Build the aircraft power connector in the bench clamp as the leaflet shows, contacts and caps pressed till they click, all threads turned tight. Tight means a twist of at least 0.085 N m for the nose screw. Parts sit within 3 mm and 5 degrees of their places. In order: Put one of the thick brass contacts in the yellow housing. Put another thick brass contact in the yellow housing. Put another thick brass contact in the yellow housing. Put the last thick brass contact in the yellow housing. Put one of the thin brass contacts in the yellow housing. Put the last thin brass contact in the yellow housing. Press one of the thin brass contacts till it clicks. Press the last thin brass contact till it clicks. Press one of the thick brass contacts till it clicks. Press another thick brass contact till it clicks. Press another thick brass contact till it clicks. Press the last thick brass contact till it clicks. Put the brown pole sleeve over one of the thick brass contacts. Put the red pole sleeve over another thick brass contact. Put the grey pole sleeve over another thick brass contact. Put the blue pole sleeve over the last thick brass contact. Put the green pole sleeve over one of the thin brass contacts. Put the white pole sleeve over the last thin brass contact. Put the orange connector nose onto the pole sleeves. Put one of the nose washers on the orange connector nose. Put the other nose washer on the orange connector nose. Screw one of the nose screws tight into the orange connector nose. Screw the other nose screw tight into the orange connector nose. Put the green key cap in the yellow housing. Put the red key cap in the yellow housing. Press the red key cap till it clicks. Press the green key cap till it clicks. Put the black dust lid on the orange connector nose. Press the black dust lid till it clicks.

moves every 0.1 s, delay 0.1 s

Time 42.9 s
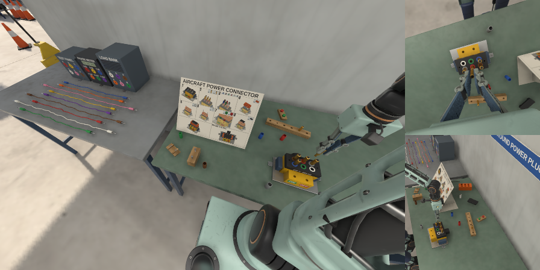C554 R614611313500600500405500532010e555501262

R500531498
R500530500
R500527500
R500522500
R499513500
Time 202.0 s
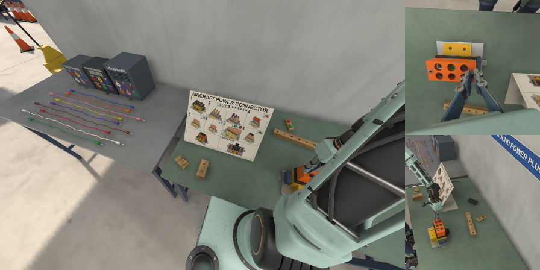C554 R613637306503600500401502511008e556506277

R500499500501553500500e490503511
R500499501501552500500
R500499501501552500500
R500499501502552500500
R500499501502552500500e488505514
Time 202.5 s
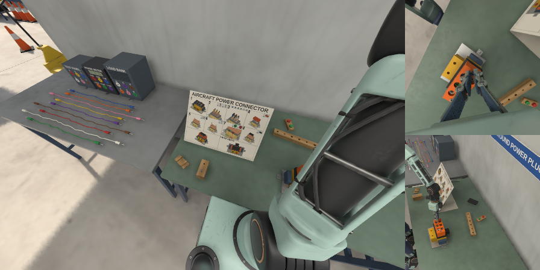C554 R613637306502600500455501589008e551507283

R500499501501552500500
R500499501501553500500
R500499501501552500500
R500499501501552500500
R500499501501552500500e484514522
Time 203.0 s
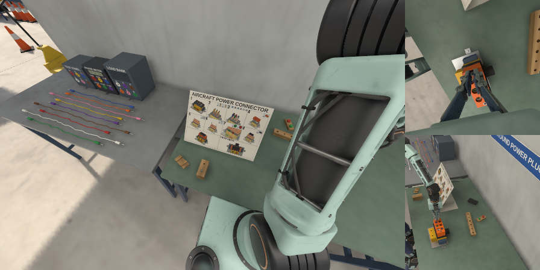C554 R613637306502600500549499587008e545511292

R500499501501552499500
R500499502501552499500
R500499502501552500500
R500500502502549500500
R500500501501531500500
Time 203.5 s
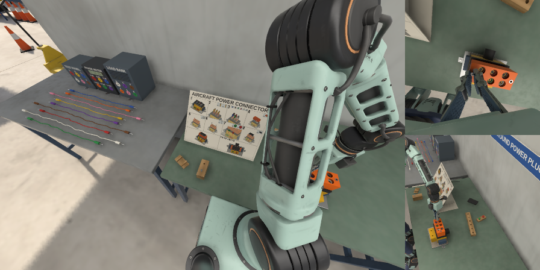C554 R613637306502600500600498509008e537520304

R500500501500512500500
R500500501500503500500
hold
hold
R500500501501514500500e496508508
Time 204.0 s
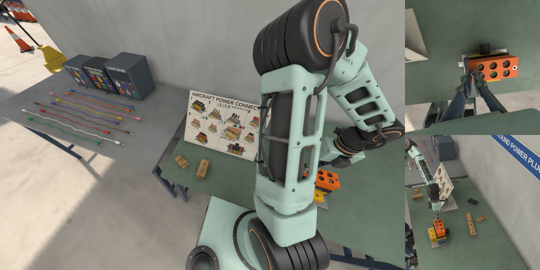C554 R613637306503600500598497481008e535523307

R500500501501529500500
R500500501500535500500
R500500501500533500500
R500500500501521500500
hold
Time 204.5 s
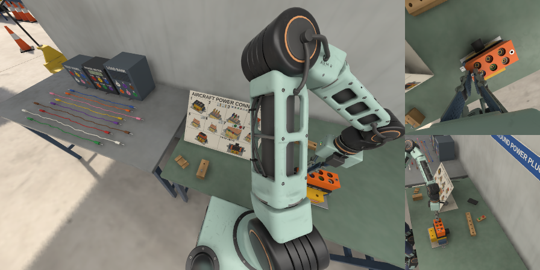C554 R613637306503600500580498440009e532529313

hold
hold
hold
R499500500500521501500
R499500500501543501500
R499500500501552501500
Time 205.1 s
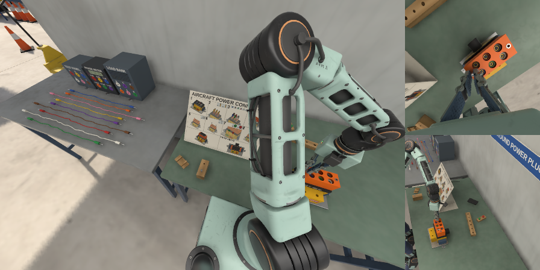C554 R613637306503600501567498426008e531531315

R499500501501549500500e493524517
R499500501501532500500
R498500502500513500500
hold
hold
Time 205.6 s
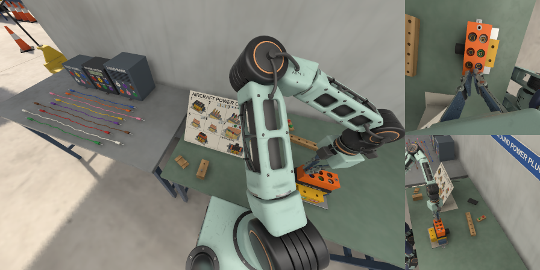C554 R613637306503600500507500400008e529540321

R499500502501500501525
hold
hold
hold
hold
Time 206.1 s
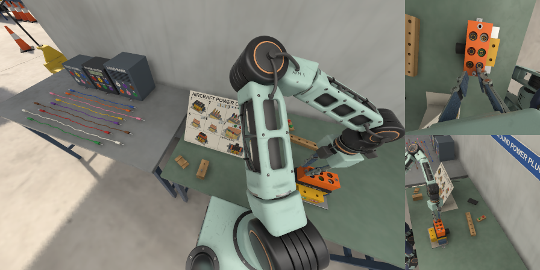C554 R613637306503600500506500400033e529540321

hold
hold
R500496500
R500493500500496500500
R499494500499476500500
R500498500499456500500
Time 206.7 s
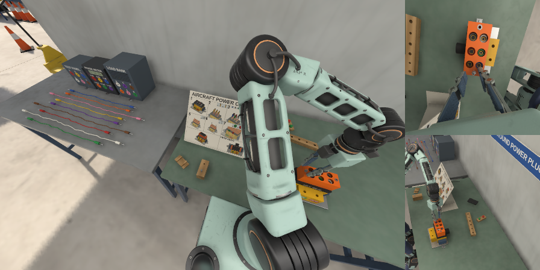C554 R613636306503600501509500400034e529539320

R500500500499446499500
R500500499499444499500e506477481
R499500499498445499500
R500500500498445500500
R500500500499444500500
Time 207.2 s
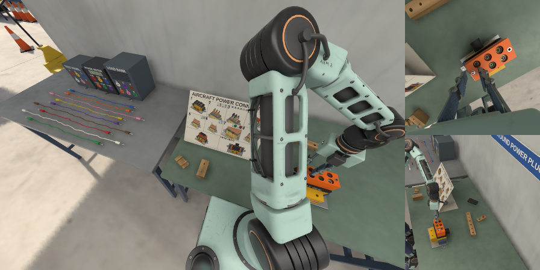C554 R613635306503600500586498448034e532527311

R501500500499445500500
R500500499499445500500
R500499500499444500500
R500499500499444499500
R500500500499445499500e512486478
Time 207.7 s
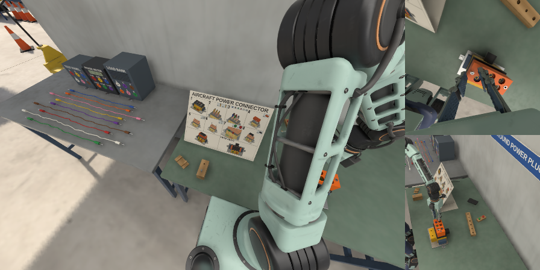C554 R613635306502600500587498549034e540514297

R499500500499445500500
R499500500499445500500
R500500499499445500500
R500500499498444500500
R500500500498445500500
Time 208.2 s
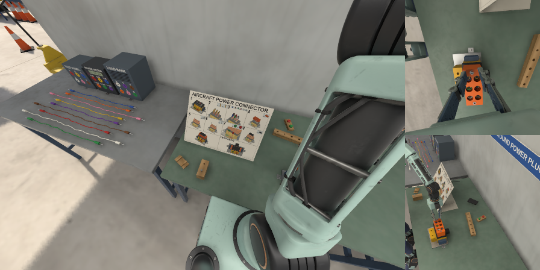C554 R613635306503600501502499600034e548508285

R500500500499445500500
R500500500499445500500e508497489
R500500500499444500500
R500500500499445500500
R500498500499450500500
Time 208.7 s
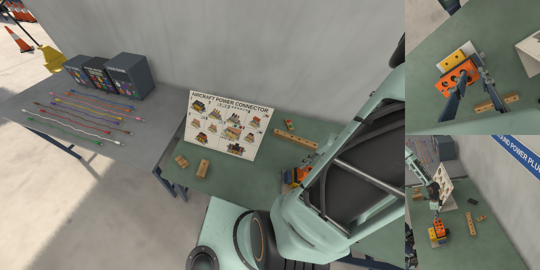C554 R613635306503600500415502552034e553505278

R497490501499467500500
R490482503500486500500
R475485507500493500500
R461495511500491501500
R452503513500488501500
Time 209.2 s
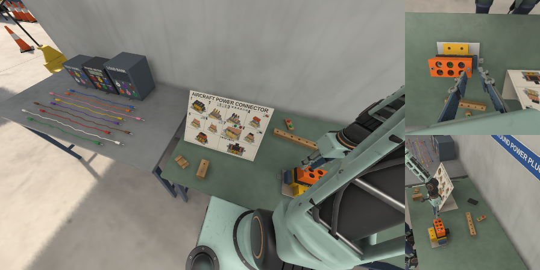C554 R608630308503600501400503502034e552502269

R451507513500488500500
R450509512499488501500
R450509511499488501500
R449509510500488501500
R449508509501487501500
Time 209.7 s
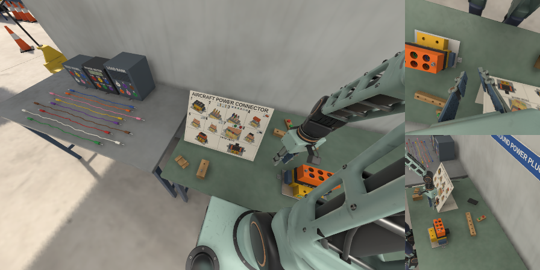C554 R581633314503600500402502480034e546501262

R449508508500487501500
R449508508500488501500
R448509506500488502500
R449509503500488502500
R450508501500488501500
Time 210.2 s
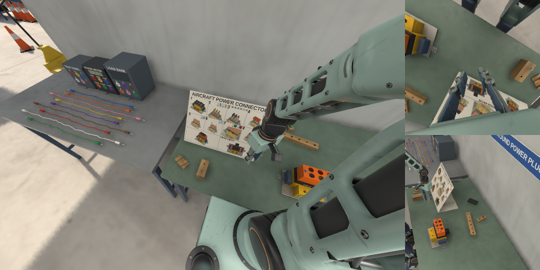C554 R553638318502600501410502457034e542500262

R449508500500488501500
R449508497500487501500
R450508495499487501500
R449509493499488502500
R449509494500488502500
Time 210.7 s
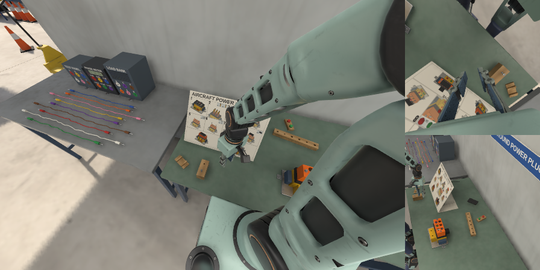C554 R525642317502600500422502437034e535502266

R451508493500488501500
R455508493500489501500
R468511496500493501500
R482513498500496501500
R493509500
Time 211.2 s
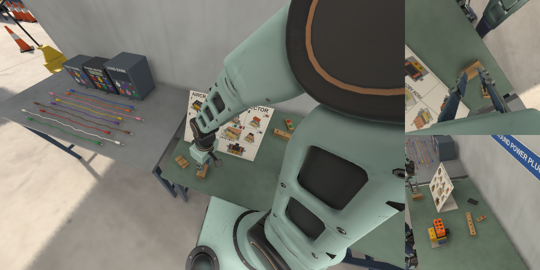C554 R501647313501600500436501423034e526504271

hold
R500500500500500501500
hold
hold
hold
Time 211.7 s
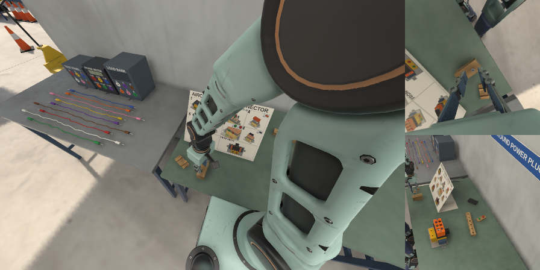C554 R499650313500600500437500422034e524505273

hold
R500508499499500500489
R500515498
R500517499
R500514499
R500508500
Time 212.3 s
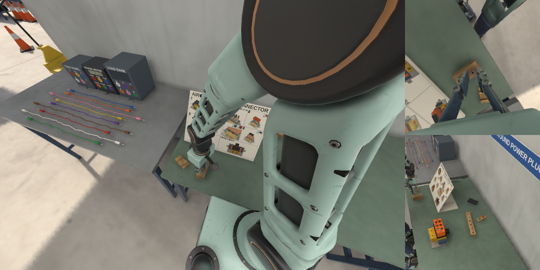C554 R500655312500600499437500422023e522507278

R500503500
hold
hold
R500500500500500500477
hold
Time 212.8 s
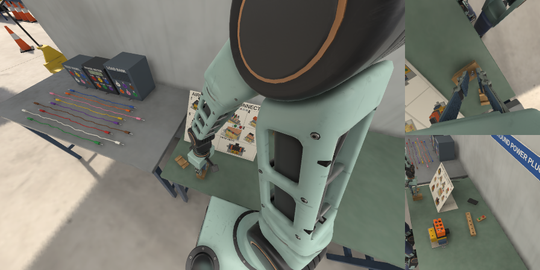C554 R499657312500600499437500422023e521508280

hold
hold
hold
hold
hold
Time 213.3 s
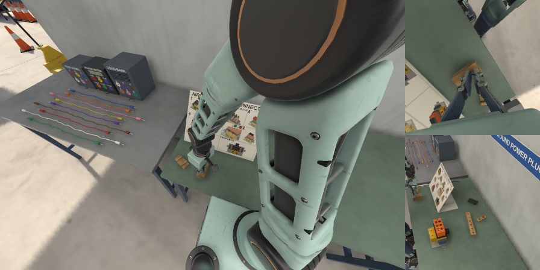C554 R499657312500600499437500422008e521508280

hold
Re506500503
R500499500
R500493500e509496498
R499485500
R500478500
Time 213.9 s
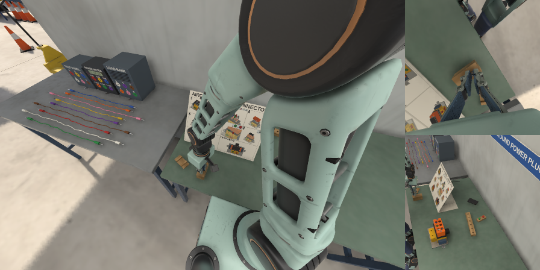C554 R499656312500600499437500422008e523508280

R501473500
R513473503500502500500
R527476506500503500500
R540482508500505500500
R548486510500507500500
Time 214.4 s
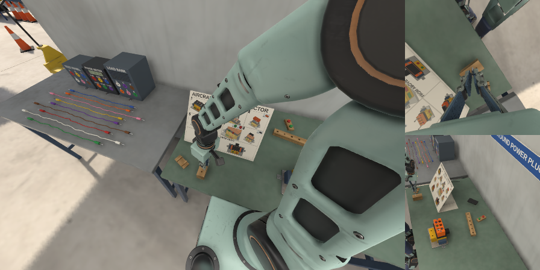C554 R505643314500600500435500424008e532502268

R550488510500507500500
R550488509500507499500
R550488508500507499500
R550489507500507499500
R551489506500507499500
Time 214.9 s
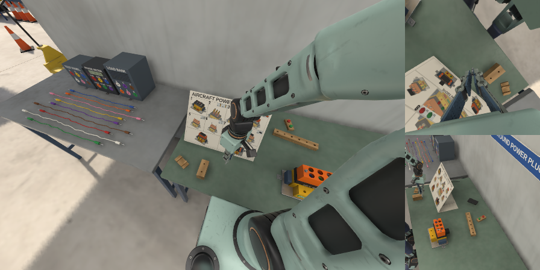C554 R532635319499600500426499433008e540500260

R552488505500507499500
R552488504500507499500
R551488503500507498500
R551488501500507498500
R551488499500507499500
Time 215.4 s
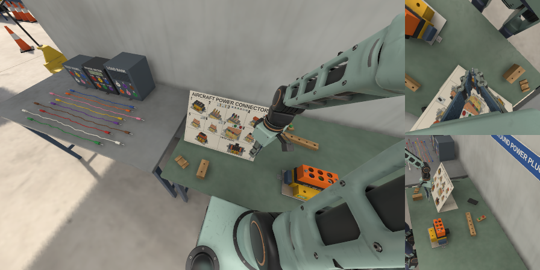C554 R559629321499600500418499443008e545500258

R551488497500507500500
R551488495500507499500
R550488492499507499500
R551488490500508499500
R550488487500508499500
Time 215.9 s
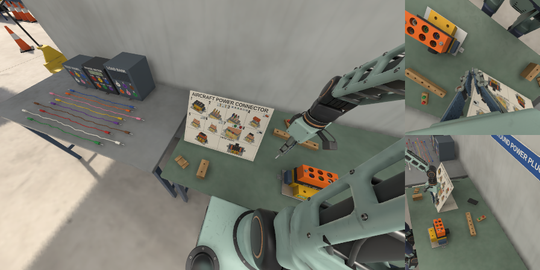C554 R587622319499600500411499454008e549500260

R548488484500507499500
R547488481500507499500
R547489478500507499500
R546489478500506499500
R546489478500507500500
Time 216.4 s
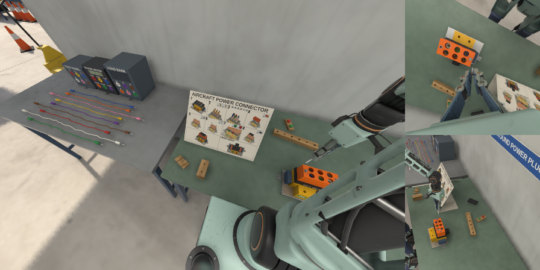C554 R614616310500600501406500467008e554501263

R545491478499507500500
R544496479499506499500
R536507483500505499500e518509517
R526520487500504499500
R515525493
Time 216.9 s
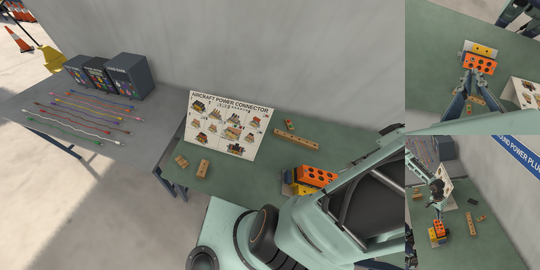C554 R637613299499600500402499478008e564505271

R507523497500501499500
R501515499
hold
hold
hold
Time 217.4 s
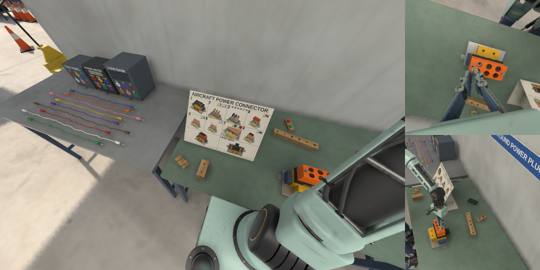C554 R641623297500600500402500480008e569508276

hold
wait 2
R500500499499500500500
R500500497498500499500
hold
hold
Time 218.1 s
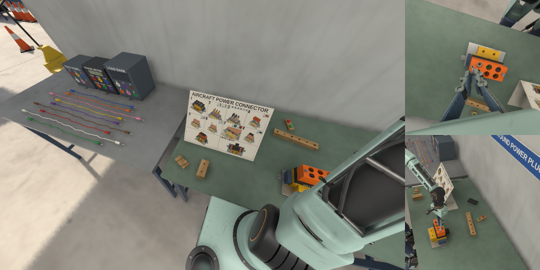C554 R641622296501600499402501480008e568508276

hold
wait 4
R499503500
R499506500
R499508500
R500508500
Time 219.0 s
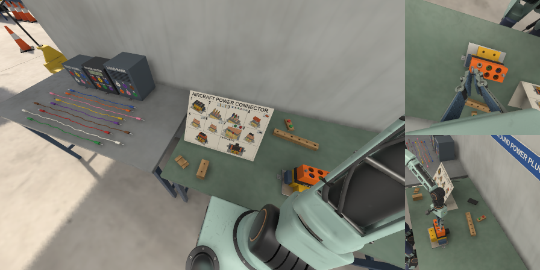C554 R641624296501600498402501480008e568508276

hold
R500501500
hold
hold
R500507500
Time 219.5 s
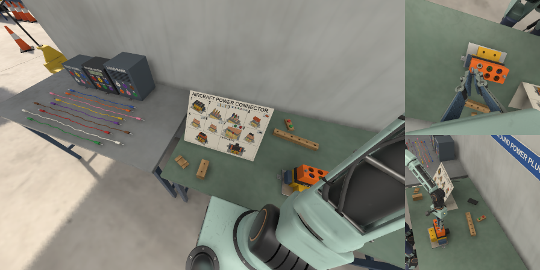C554 R641626296501600498402501480008e569508277

R500515500
R500519500
R500519500
R500518500
R500516500
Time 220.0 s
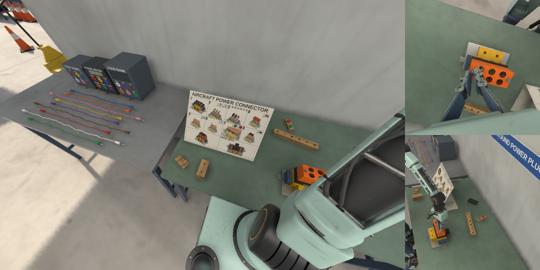C554 R641634296501600498402500480008e572511279

R500509500
hold
hold
R501501500501523499500
R501501500501547499500
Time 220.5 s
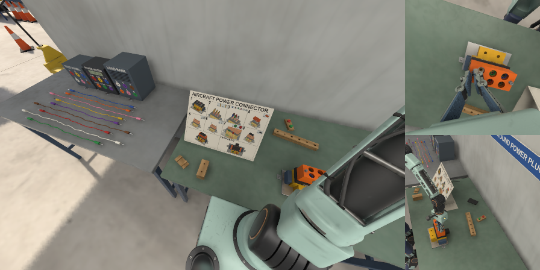C554 R641637296501600499401501484008e574512281

R501501500500555499500e494506518
R501501500500556500500
R501501500500556499500
R501501500500557499500
R501501500500557499500e493511521
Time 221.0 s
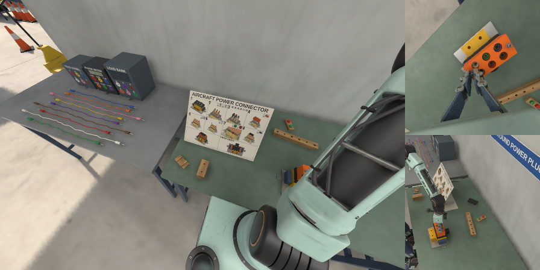C554 R641637296501600499434501575008e571514288

R502501500500556500500
R502501500500555499500
R502501500500556499500
R502501500500556499500e493515524
R502501500500557499500
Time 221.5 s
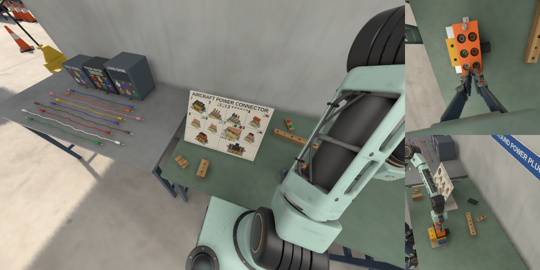C554 R641637296500600499531500595008e567519298

R502501500500556499500
R502501500500556499500
R502500500500557499500
R502500500500556499500e494522523
R502500500500556499500
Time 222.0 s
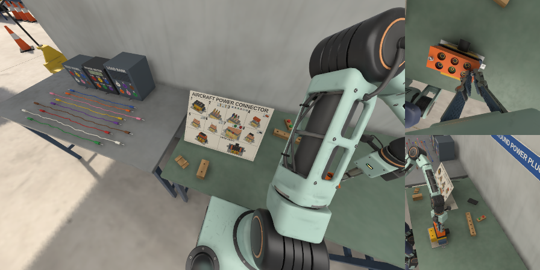C554 R641637296500600500598500521008e563527309

R502500500499557499500
R502500500500557499500
R502500500500557499500e497524518
R502500500500556499500
R502500500499555499500
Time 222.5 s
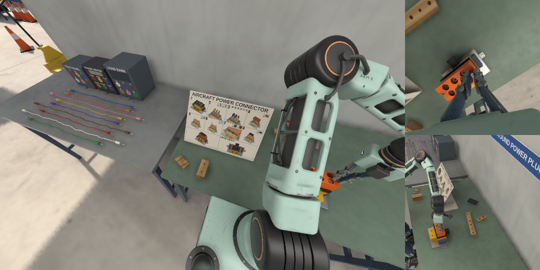C554 R641637296500600500567499426008e560539319

R502500500500556499500e499522513
R502500500500552499500
R502500501500533499500
R502500501500513499500
hold
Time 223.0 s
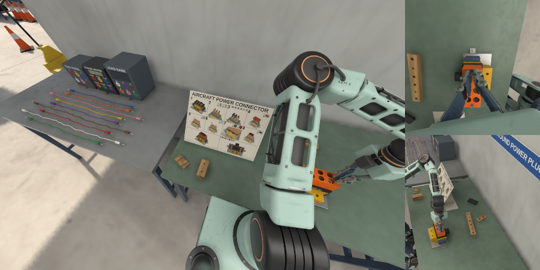C554 R641637296501600499494499400008e559548325

hold
R502500500500500500510
R502500500500500500508
hold
hold
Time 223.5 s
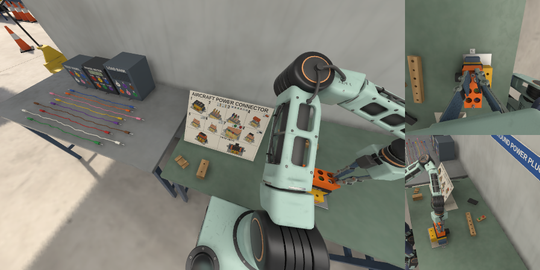C554 R641637296500600499493499400017e560548325

R500499501500496500500
R500500501500478500500e500495497
R500500500500458500500
R500500500500449500500
R500500500500446500500e501481488
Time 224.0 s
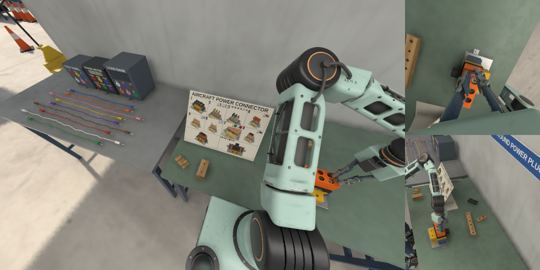C554 R641637296500600499534499406017e560545323

R499500500499446500500
R499500500499447500500
R500499499500447501500
R500500499500447501500e505481484
R500500500500447500500
